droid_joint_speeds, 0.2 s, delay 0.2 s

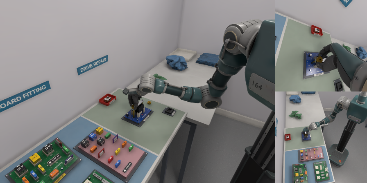R joints -9 19 20 111 -12 -89 60, 372 -447 102, 1 0 -100, 24 -97 0, 18, tips 16 31 124, 24 65 125, 6 64 125, -10 43 56, -22 41 51. Torso joints 890. Base. Camera 542 303 681, -21 -82 -53, -97 24 1

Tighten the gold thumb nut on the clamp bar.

[0.39, -0.05, 0.04, -0.38, -0.27, -0.56, 0.74, 0.96, 0.000, 0.000, 0.000, 0.000, 0.000, 0.000, 0.000, 0.000, 0.000, 0.000, 0.000, 0.000, 0.000, 0.000, 0.000, -0.001, 0.000, 0.000, 0.00]
